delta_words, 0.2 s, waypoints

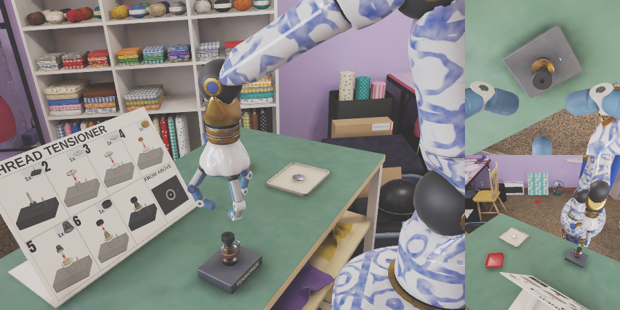R -38 409 637, -3 100 1, 99 3 -14, 44, tips 0 -30 132, 26 15 133, -26 15 133. Base. Camera 565, -3 42 91, 100 7 0

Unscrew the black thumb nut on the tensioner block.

R left 2 down 27 away 2 cw 3 tipright 2 open 1t500499500i500501500m500501500
